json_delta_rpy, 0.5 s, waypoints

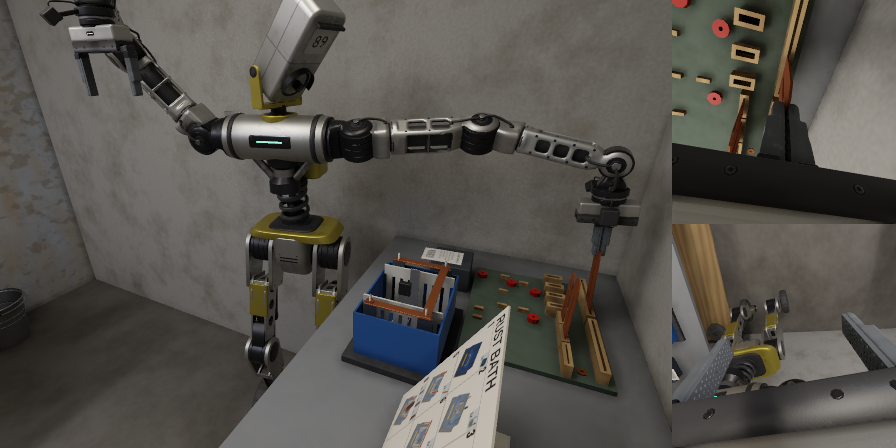R 313 -255 564, 0 0 -100, 0 -100 0, 110. L 73 809 194, 1 7 -100, 15 99 7, 2. Base. Camera 980 439 601, -88 -27 -39, -28 96 -2

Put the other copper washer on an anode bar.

{"right": {"position": {"x": 0.0, "y": -0.1, "z": 0.0}}, "left": {"position": {"x": -0.9, "y": 0.3, "z": 0.0}, "grip": 0.17}}
